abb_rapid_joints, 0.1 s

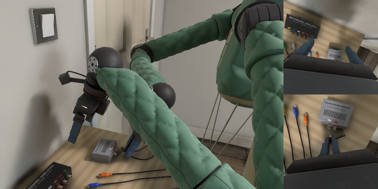R joints 67 -16 -99 101 -139 88 -98, 417 461 18, 38 26 -89, 58 -81 1, 10. L joints -13 57 21 134 -125 97 33, 537 529 121, 36 6 -93, 14 -99 -1, 102. Torso joints 657. Camera 223 994 473, 26 -88 -41, -95 -31 5
T_ROB_R: MoveAbsJ [67.5,-16.2,-98.9,100.7,-139.4,88.3,-97.5], vmax, fine, tool0;
T_ROB_R: g_MoveTo 9.5;
T_ROB_L: MoveAbsJ [-13.5,57.2,21.0,133.9,-124.7,97.3,33.1], vmax, fine, tool0;
T_ROB_L: g_MoveTo 102.2;
Set_torso [656.8];

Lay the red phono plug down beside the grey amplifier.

T_ROB_R: MoveAbsJ [67.5,-16.2,-98.9,100.7,-139.3,88.4,-97.5], vmax, fine, tool0;
T_ROB_R: g_MoveTo 28.6;
